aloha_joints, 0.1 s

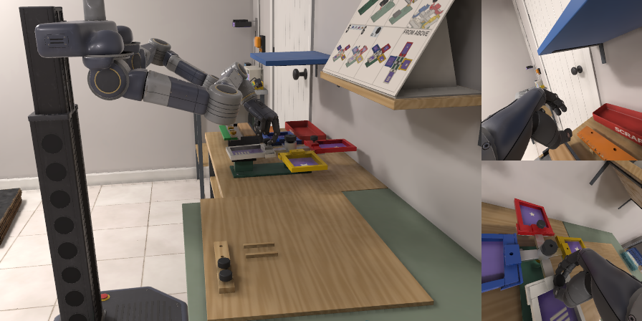R joints 2 76 -79 76 38 -111 108, 539 -16 109, 0 0 -100, 71 -70 0, 21, tips 13 28 124, 24 64 125, 6 64 125, -9 42 57, -22 41 51. L joints 64 90 -114 104 9 -82 137, 562 434 158, 60 28 -75, -28 -80 -52, 33, tips 15 -23 124, 24 -71 125, 7 -71 125, -10 -41 66, -21 -39 60. Torso joints 535. Base. Camera 228 -1477 517, 14 94 -31, 99 -16 -2
[1.116, 1.573, -1.982, 1.808, 0.150, -1.434, 2.385, 0.35, 0.015, -0.023, 0.124, 0.024, -0.071, 0.125, 0.007, -0.071, 0.125, -0.010, -0.041, 0.066, -0.021, -0.039, 0.060, 0.030, 1.319, -1.384, 1.324, 0.661, -1.929, 1.884, 0.22, 0.013, 0.028, 0.124, 0.024, 0.064, 0.125, 0.006, 0.064, 0.125, -0.009, 0.042, 0.057, -0.022, 0.041, 0.051, 0.535, 0.000, 0.000, 0.000]

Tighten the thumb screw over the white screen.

[1.116, 1.572, -1.983, 1.808, 0.149, -1.434, 2.385, 0.35, 0.014, -0.023, 0.124, 0.024, -0.070, 0.125, 0.007, -0.071, 0.125, -0.010, -0.041, 0.066, -0.021, -0.039, 0.060, 0.122, 1.322, -1.428, 1.443, 0.660, -1.802, 1.713, 0.27, 0.014, 0.025, 0.124, 0.024, 0.068, 0.125, 0.006, 0.068, 0.125, -0.009, 0.041, 0.057, -0.022, 0.041, 0.052, 0.535, 0.000, 0.000, 0.000]
